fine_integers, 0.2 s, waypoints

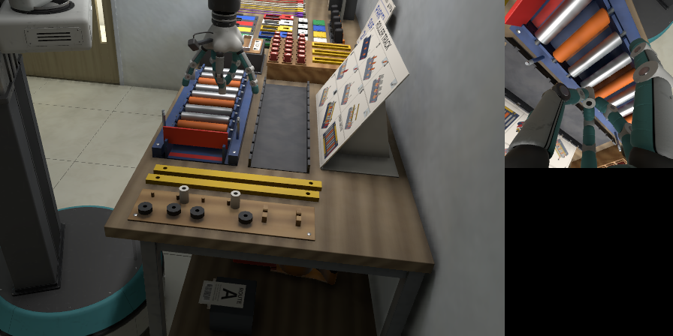R 477 -165 938, 0 0 -100, 38 92 0, 14, tips 0 -14 145, 89 -29 145, 10 11 146, -9 13 145, -89 -29 145. Base. Camera 221 -1242 1425, 26 78 -56, 96 -27 6
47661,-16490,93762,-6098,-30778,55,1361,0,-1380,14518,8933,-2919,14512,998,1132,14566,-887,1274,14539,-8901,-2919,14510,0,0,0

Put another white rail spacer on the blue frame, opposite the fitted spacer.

50986,-11751,93741,-6398,-30743,-64,22,0,-111,13710,8935,-2941,14489,-25,101,13767,-39,346,13847,-8866,-2903,14527,13,18,0
